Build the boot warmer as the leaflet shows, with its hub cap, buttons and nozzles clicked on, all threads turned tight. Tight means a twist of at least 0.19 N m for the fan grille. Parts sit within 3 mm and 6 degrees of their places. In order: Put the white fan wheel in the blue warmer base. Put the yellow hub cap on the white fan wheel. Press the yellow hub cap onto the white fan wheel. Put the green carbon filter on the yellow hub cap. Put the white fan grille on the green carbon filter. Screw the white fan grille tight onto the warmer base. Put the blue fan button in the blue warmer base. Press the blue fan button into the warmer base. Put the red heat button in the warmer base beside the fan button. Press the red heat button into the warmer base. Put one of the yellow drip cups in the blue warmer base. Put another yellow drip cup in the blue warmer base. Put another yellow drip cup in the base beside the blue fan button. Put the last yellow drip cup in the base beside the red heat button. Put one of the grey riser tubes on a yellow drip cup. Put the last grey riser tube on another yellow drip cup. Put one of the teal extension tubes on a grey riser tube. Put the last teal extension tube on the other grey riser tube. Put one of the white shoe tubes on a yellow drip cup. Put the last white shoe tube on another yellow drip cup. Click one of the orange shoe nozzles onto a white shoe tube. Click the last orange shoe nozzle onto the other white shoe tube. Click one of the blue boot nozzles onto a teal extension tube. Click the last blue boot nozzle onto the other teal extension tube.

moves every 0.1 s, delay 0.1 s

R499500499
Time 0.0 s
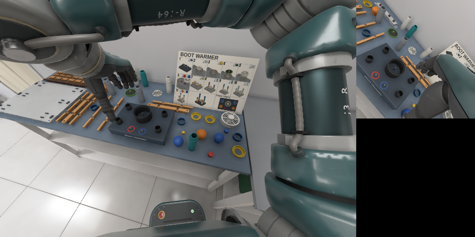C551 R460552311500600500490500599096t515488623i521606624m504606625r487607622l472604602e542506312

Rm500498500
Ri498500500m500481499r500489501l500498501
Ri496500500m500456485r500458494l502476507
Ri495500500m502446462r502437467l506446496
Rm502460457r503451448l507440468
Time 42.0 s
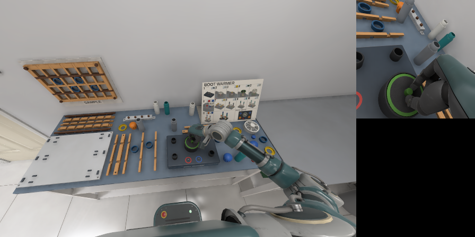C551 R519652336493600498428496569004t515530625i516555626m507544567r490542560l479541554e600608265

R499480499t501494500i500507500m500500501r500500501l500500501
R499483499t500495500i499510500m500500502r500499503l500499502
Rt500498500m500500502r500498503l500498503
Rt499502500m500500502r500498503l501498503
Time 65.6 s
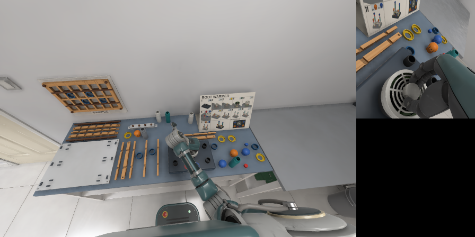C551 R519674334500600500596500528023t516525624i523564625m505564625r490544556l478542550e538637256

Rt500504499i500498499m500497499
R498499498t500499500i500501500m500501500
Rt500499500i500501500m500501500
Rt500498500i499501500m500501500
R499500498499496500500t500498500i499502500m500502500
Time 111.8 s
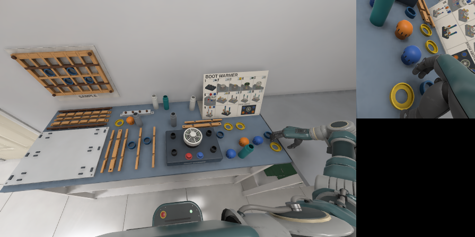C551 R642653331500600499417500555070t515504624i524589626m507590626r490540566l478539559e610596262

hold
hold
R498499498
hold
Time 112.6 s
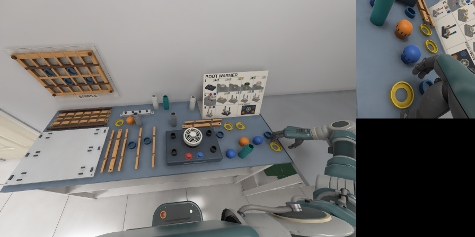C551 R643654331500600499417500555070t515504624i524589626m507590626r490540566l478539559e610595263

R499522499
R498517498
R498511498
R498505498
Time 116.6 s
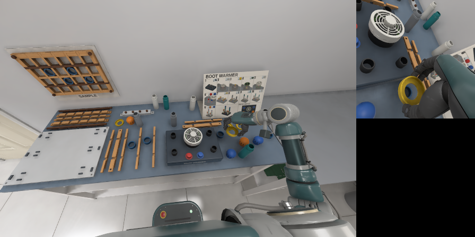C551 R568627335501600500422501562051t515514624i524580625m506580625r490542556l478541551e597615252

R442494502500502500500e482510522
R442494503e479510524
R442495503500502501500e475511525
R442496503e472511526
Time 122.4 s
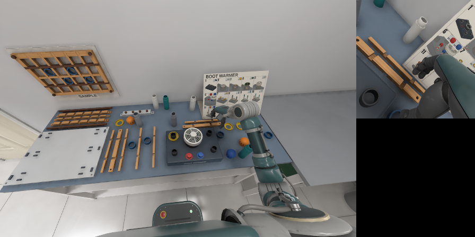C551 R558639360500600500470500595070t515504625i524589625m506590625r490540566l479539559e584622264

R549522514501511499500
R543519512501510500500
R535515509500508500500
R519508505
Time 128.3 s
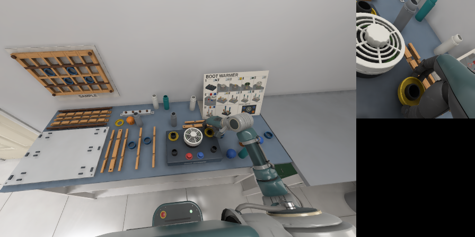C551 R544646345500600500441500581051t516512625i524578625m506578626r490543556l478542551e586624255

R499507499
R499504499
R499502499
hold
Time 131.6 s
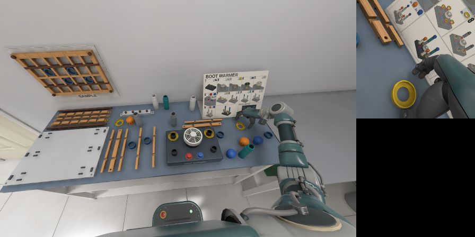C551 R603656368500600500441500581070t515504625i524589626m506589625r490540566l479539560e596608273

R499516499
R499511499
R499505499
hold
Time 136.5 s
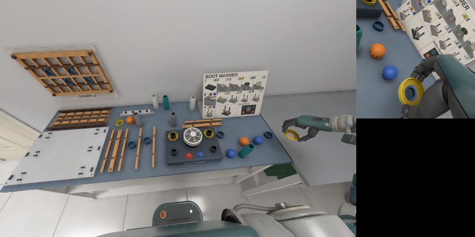C551 R637625329501600500441501581050t516513624i524577625m506579625r490542556l478542551e613596244

B500502500
B500509500
B500520500
B500532501
B500542501
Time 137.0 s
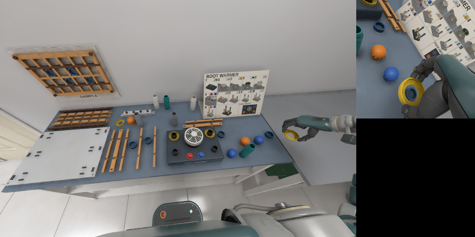C551 R636625329500600500441500581050t516513624i524577625m506579625r490542556l478542551e610596244

B500551501
B500558501
R500500499 B500564502
B500568502
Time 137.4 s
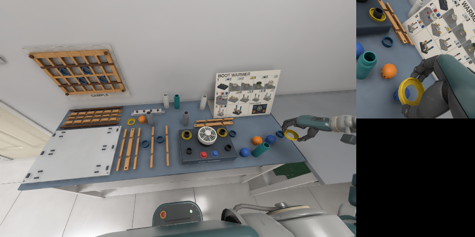C551 R636625329501600500441501581050t516513624i524577625m506579625r490542556l478542551e612596244

B500571502
B500572501
B500571501
B500568501
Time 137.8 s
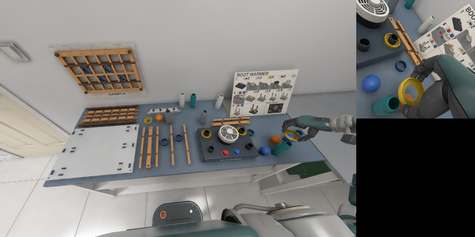C551 R637625329501600500441501581050t516513624i524577625m506579625r490542556l478542551e613596244

B500564502
B500558502
B500550501
B500541501
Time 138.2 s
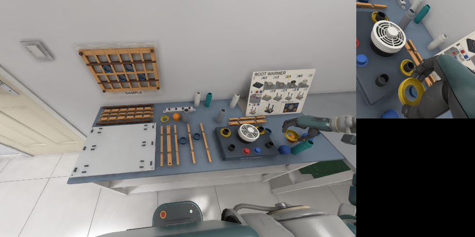C551 R637625329501600500441501581050t516513624i524577625m506579625r490542556l478542551e613596245

B500532500
B500522500
B500511500
hold
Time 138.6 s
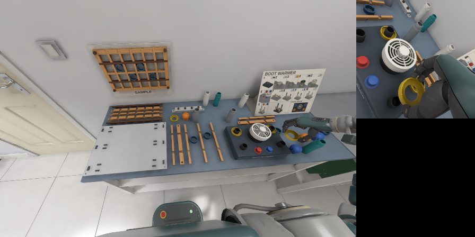C551 R637625329501600500441501581050t516513624i524577625m506579625r490542556l478542551e614596245

hold
hold
hold
hold
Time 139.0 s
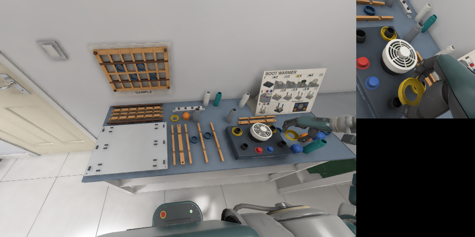C551 R637625329500600500441501581050t515513624i524577625m506579625r490542556l478542551e612596244

hold
hold
hold
R503513498
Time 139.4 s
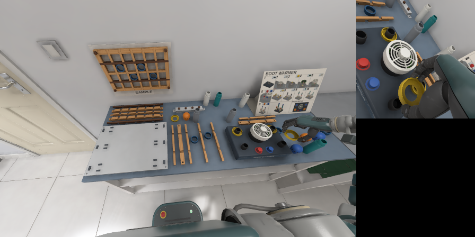C551 R637625329501600500441501581050t515513624i524577625m506579625r490542556l478542551e613596244

R508526498500501500500
R509530497
R508523498500501500500
R503514498
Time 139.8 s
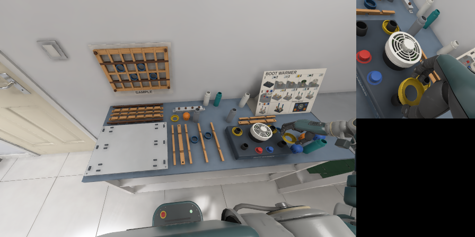C551 R639633328500600499442501582050t515513624i524577625m506579625r490542556l478542551e611598245

hold
R499499499
hold
R499500499
R498507498
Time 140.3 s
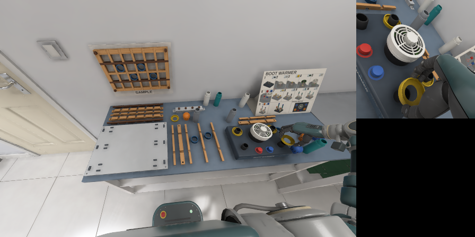C551 R641637328500600499442501582050t515513624i524577625m506579625r490542556l478542551e611599245

R497514498
R497515498
R498512499
R499512499
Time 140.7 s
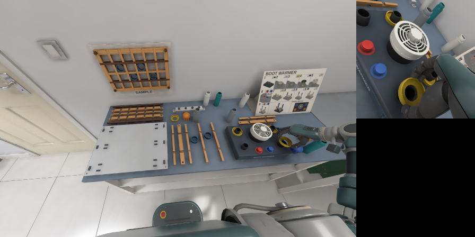C551 R640641328500600499442501582050t515513624i524577625m506579625r490542556l478542551e610600245

R499513499
R499512499
R499510499
R499507499
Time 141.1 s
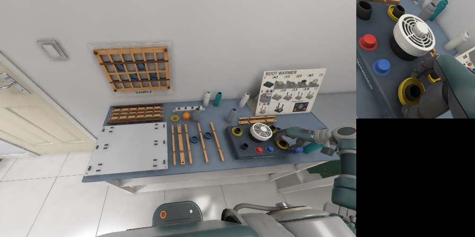C551 R640647328500600499442501582050t515513624i524577625m506579625r490542556l478542551e609602245

R499504499
R499502499
hold
Rm500494500r500501500
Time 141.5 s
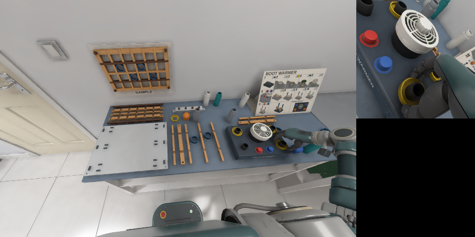C551 R640649328500600499442501582050t515513624i524577625m506579625r490542556l478542551e608603246

hold
Rt500510499i499497500m500496500
R499499498t500503500i500499500m500498499
Rt500499500i500501500m500500499r500499500
R499499499t500498500i500501500m500501500
R498496499t500498500i500502500m500502500
R497485500t500498500i500502500m500502500
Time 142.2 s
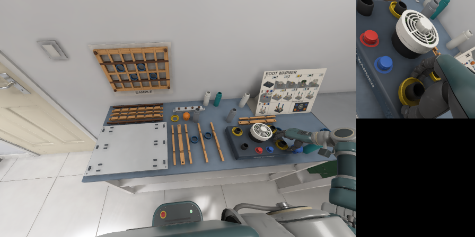C551 R640649328500600499442501582053t515511624i524579625m506580625r490542556l478542551e608603245

R496471500t500495500i500507500m500505500r500500501l500499501
R493457502t500493500i500509500m500508500r500499502
R489451502t500495500r500499506l501498505
R487457503500499500500r500499504l501499503
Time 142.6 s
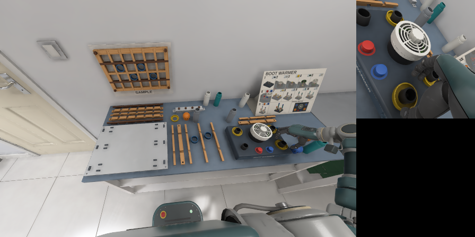C551 R639639328500600499442501582064t515506625i524586625m506586625r490542557l478541552e610600244

R486468504l501499506
R481481507r500500502
R474489509l500499504
R463495513500499500500r500500502
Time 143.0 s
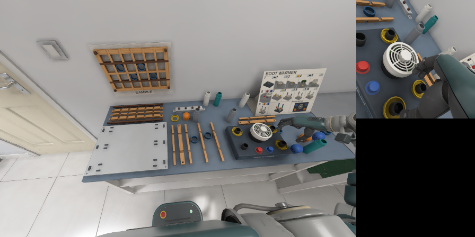C551 R633625331501600499442501581070t515504624i524589625m506589625r490541562l479539558e612597245

R454498517500498500500r500500502
R448499519r500500502
R447499519501498501500r500500502
R448500519501498501500
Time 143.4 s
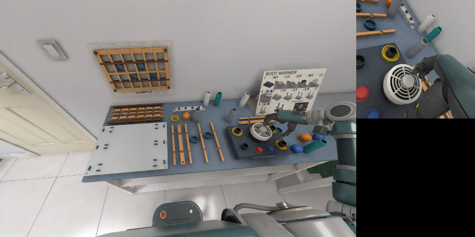C551 R616624337501600499440501580070t515504624i524589625m506589625r490541565l478539560e610600247

R448500519500498500500
R448501519500498500500
R448501518
R448502519501498501500
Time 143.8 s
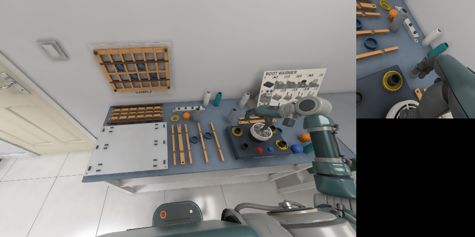C551 R595624345501600499438501578070t515504624i524589625m506589625r490541566l478539560e608602253

R448502519
R448503519501498500500
R448503519
R447502519500498500500
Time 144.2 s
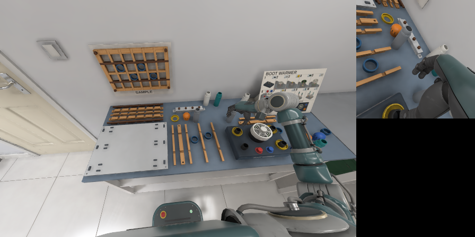C551 R574626354501600500436501577070t515504624i524589625m506589625r490541566l478539560e603605262

R447502519500498501500
R448502519
R448503519501498500500
R448502519501498500500
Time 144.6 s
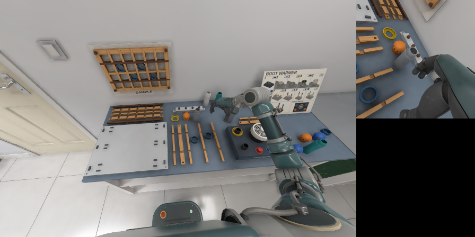C551 R555627361500600499434501575070t515504624i524589625m506589625r490541566l478539560e595609274

R448503519
R452504517500499500500
R457508515500498500500
R460514514
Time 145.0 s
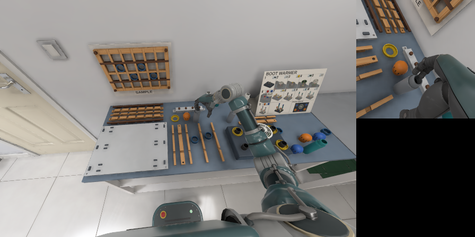C551 R534628369500600500433500574070t515504624i524589625m506589625r490541566l478539560e582611286

R460520514501499500500
R458525515501499500500
R456527516501498500500
R455528516
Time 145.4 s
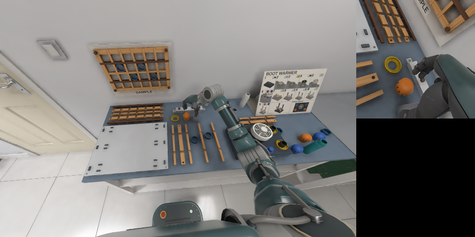C551 R515636376500600500431501572070t515504624i524589625m506589625r490541566l478539560e570614293

R456527516501498500500
R461524513
R469519510
R482510505
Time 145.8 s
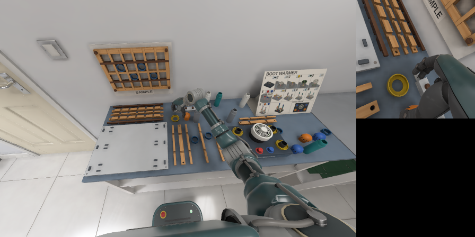C551 R498647382500600500429501570070t515504624i524589625m506589625r490541566l478539560e557614298

hold
hold
R500500499
hold
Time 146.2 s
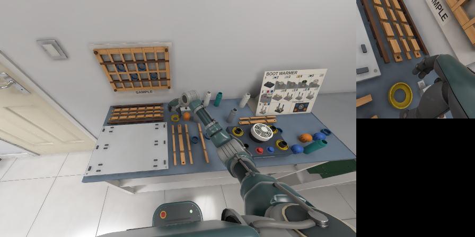C551 R493650384500600500429500570070t515504624i524589625m506589625r490541566l478539560e553614299

R499502499
R499510499
R499521499
R499525499
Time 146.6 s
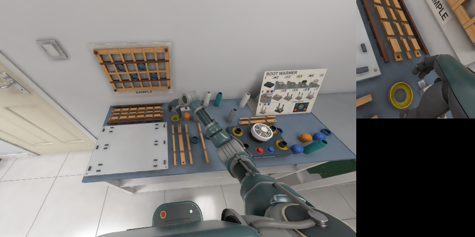C551 R493651384500600500429500570070t515504624i524589625m506589625r490541566l478539560e553614298

R500523499
R500517499
R499512499
R499505499
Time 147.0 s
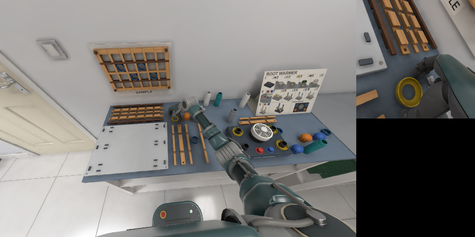C551 R493660384500600500429500570070t515504624i524589625m506589625r490541566l478539560e551616297

hold
hold
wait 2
Rt500505500i499494500m500495500
hold
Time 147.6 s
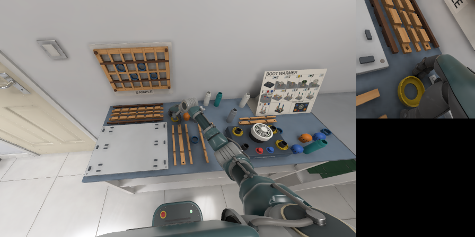C551 R493663384500600500429500570070t515504624i524589625m506589625r490541566l478539560e551616297

Ri500495500m500495500
R499500499t500504500i500495500m500495500
Rt500504500i500495500m500495500
Rt500504500i500495500m500495500
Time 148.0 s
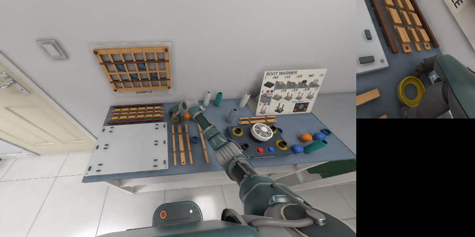C551 R493663384500600500429500570058t515509625i524582625m506583625r490541566l478539560e551616297

Rt500504500i500495500m500495500
Rt500499500i500501500m500495500
Rt500504500i500499500m500499500
Rt500509499i500497499m500498499r500500498l501501498
Rt500514499i499494500m500496499r500500497
Rt500512499r500500497l501501497
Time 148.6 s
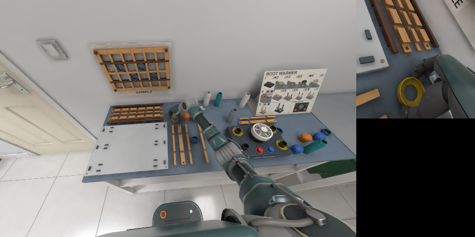C551 R493663384500600500429500570052t515512624i524579625m506579625r490541565l479539559e551616297

R500492498t501512499i499493500m500493499r500500497
R501481498t501512499r500500497l501500498
R505470495r500500497l500500498
R511463490
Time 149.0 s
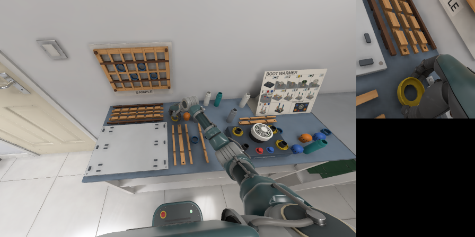C551 R493660384500600500429500570051t515512624i524578626m506578625r490541561l479540556e552616297

R519464483499501500500m500494499r500501497l500500498
R525470477
R532477472500502500500r500501497l500501498e529506481
R537483468500502500500
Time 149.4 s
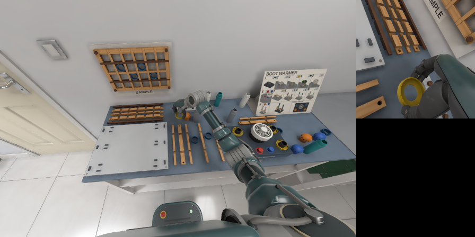C551 R502644377500600500430500571051t515512624i524578626m506578625r490541558l479540553e560616294

R541487466500502500500
R542491466499502500500r499501499l500501499
R543494466499502500500
R544496466499502500500
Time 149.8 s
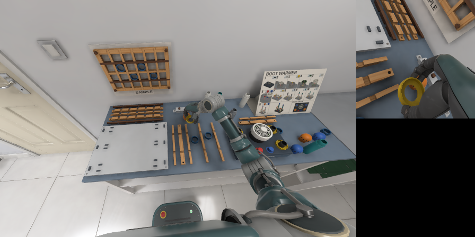C551 R519640364500600500432500574051t515512624i524577626m506578625r490542556l478541552e575618283

R545497466500502500500
R546497467500502500500
R546497468499502500500e534489459
R547498469499503500500
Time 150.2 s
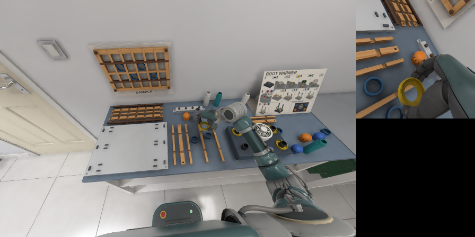C551 R538638350499600501435499576051t515512624i524577626m506578625r489542556l478542551e591616267

R547498470
R548497471500502499500
R548497472500503499500e521482458
R549497473499503499500e514485459
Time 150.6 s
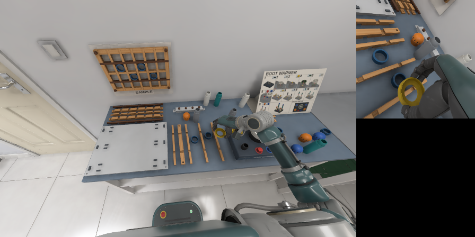C551 R556638340499600500437499578051t515512624i524577626m506578625r489542556l478542551e603609250

R549497474499503500500
R550497475499503500500
R546498477
R540499481500502499500
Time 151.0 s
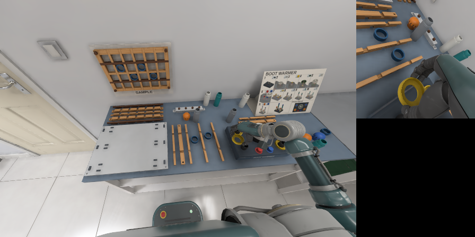C551 R579637328499600500441500581051t515512624i524577626m506578625r489542556l478542551e607604234

R528500487
hold
R502499498
hold
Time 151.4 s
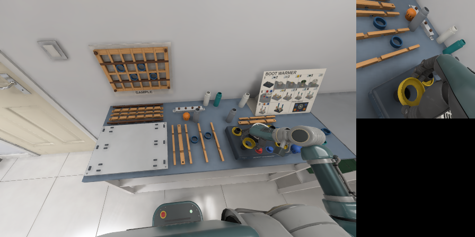C551 R589637324500600500442500581051t515512624i524577626m506578625r489542556l478542551e607603227

hold
R498508500
R497516500
R497517500
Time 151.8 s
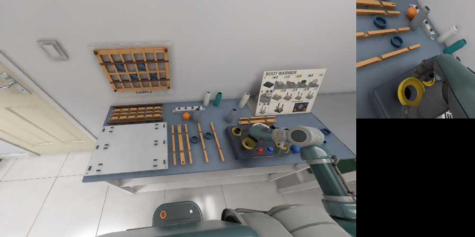C551 R589639324500600500442500581051t515512624i524577626m506578625r489542556l478542551e607603227

R498513500
R499512499
R499513499
R499513499
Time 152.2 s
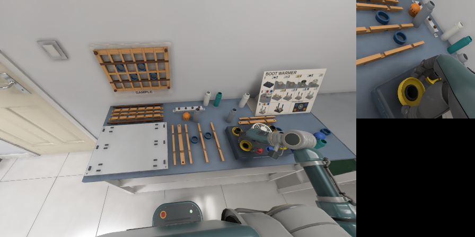C551 R588644324500600500442500581051t515512624i524577626m506578625r489542556l478542551e605605226

R499511499
R499508499
R499505499
hold
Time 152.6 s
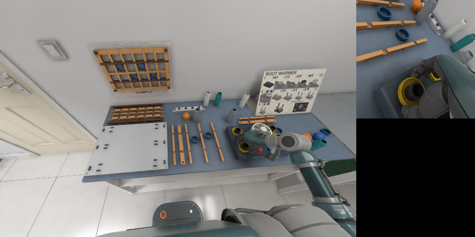C551 R588649324500600500442500581051t515512624i524577626m506578625r489542556l478542551e604606226

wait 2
R499499499t500506500i500497500m500497500
Rt500499500i500499500m500499500
Ri500501500m500501500
R499497500t500499500i500502500m500502500
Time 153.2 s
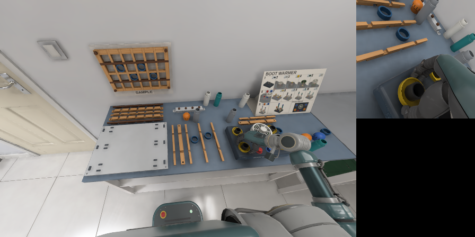C551 R588649324500600500442500581053t515511624i524578626m506579626r489542556l478542551e604606225

R497485501t500498500i500502500m500502500
R494473505t500497500i500503500m500503500
R487471511500501500500t500492500i500510500m500508500r500500503l501498502
R480476518500502500500t500495500m500508500r500499504l500499503
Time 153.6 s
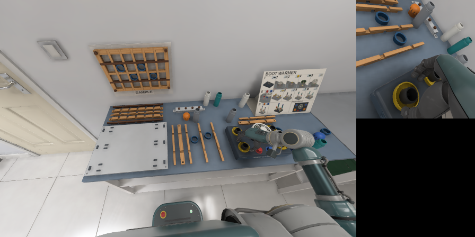C551 R587642326500600500442500581059t515508624i524582626m506582626r489542556l478542551e605605227

R472482526500503500500r501497504l500499504
R466486532500503500500r500499505
R463490536500503500500r500499505e499503544
R461491537500503500500r500500504l501500502e493508547
